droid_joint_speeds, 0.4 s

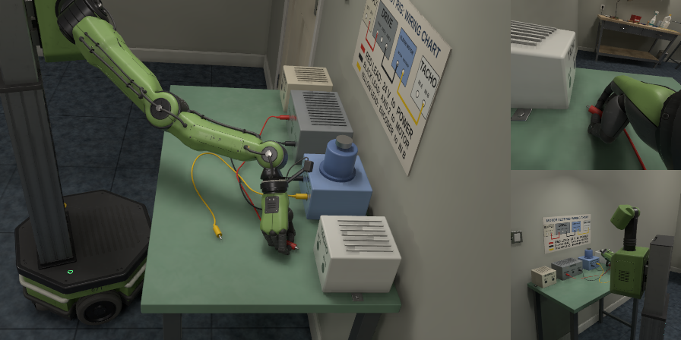R joints 40 54 34 -69 101, 421 -788 -4, 30 -24 -92, -62 -79 0, 2, tips 18 33 106, 18 58 108, 7 43 65, -10 42 57. Torso joints 606. Base. Camera -40 -1515 857, 35 72 -60, 92 -37 9

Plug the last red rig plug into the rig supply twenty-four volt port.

[-0.02, 0.04, 0.15, -0.20, -0.01, 1.00, 0.003, 0.021, -0.012, 0.005, -0.018, -0.013, 0.000, 0.003, 0.000, 0.000, 0.000, 0.000, 0.000, 0.000, 0.000, 0.000]
